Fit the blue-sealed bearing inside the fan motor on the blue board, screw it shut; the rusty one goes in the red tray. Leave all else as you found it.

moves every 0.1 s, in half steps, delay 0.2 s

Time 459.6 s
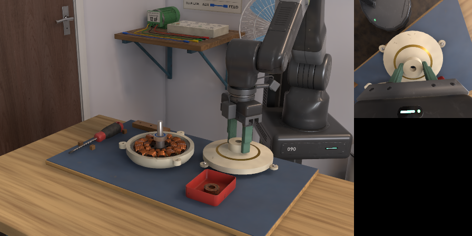C521 R539618506501600501545500411050e584497558

R482412504499506503500
R458428509500514500500
R436444510500520500500
R420464514500524500500
R414480514498526501500
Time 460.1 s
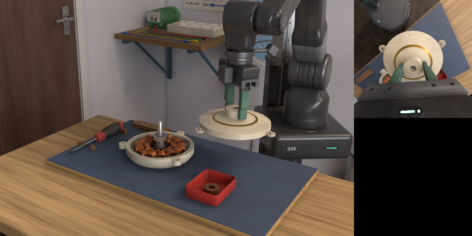C521 R534596507500600500541500409050e587493568

R410486515498528501500
R411486517501528502500
R412486517501528502500
R414488514500526500500
R416498515500524500500
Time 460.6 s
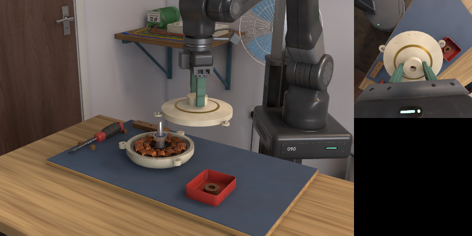C521 R510591511501600500516500401050e576496565

R426510514499522503500
R457530509499514503500
R487544505
R503536501
R504516501500500500500
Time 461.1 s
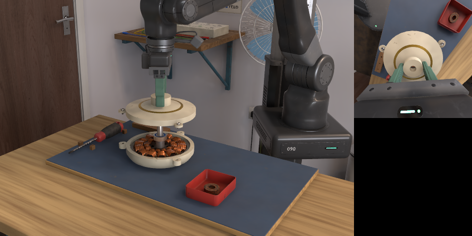C521 R489594514500600500495500400050e563503561

R503502501
R503498501
hold
hold
hold
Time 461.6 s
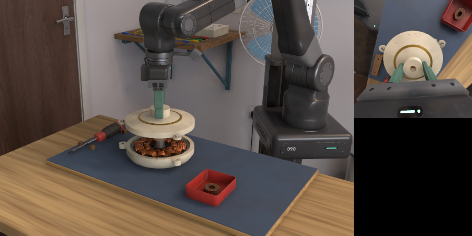C521 R489600514500600500495500400050e562505559

R501504504
R501512504
R501516502
R503512501
R503512501
R503512501
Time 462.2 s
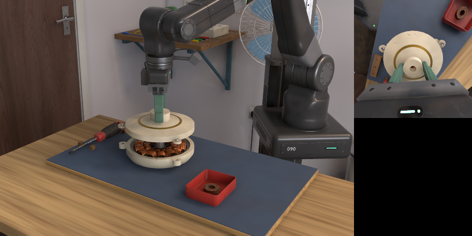C521 R489603514500600500495500400050e561505559

R501506504
R501498504
hold
R503494501
R503496501
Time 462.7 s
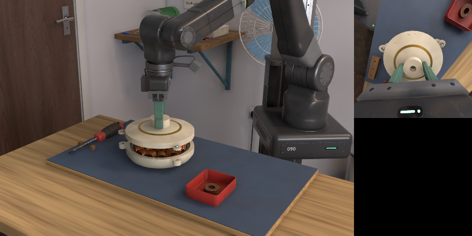C521 R489607514500600500495500400050e560506558

R503504501
R503512501
R503516501
R501514504
R501512504
R501510502
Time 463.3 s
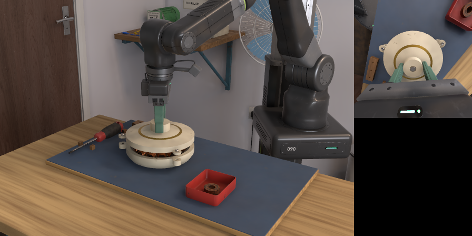C521 R489610514500600500495500400050e559507557

R503510501
R503506501
R503500501
hold
hold
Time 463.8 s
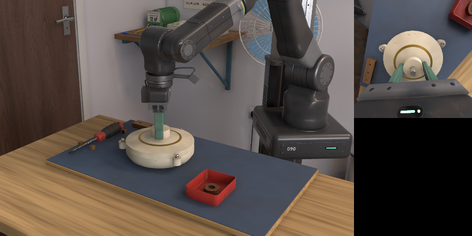C521 R489614514500600500495500400050e558508556

R503500501
R503504501500500500516
hold
hold
hold
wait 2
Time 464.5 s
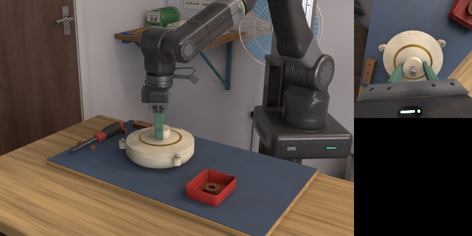C521 R489614514500600500495500400053e558509556

R503494503
R501476504
R501456502
R501448502
R499448504
